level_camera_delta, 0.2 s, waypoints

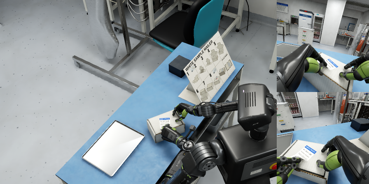R 59 1499 1171, -63 77 -13, -33 -11 94, 16, tips 16 25 124, 15 69 125, 7 43 74, -10 40 66, -21 39 59. L 10 1490 1107, -7 52 85, 91 39 -16, 0, tips 8 -46 123, 18 -43 123, 7 -45 62, -10 -43 56, -22 -42 51. Base. Camera 1593, -8 73 68, 99 11 0

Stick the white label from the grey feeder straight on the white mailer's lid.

R501512500501500498509t487492500i500500500m500500500r500500500l500500500 L500500501500500500500t509485495i503512494m500500501r500500500l500500500 B500500500
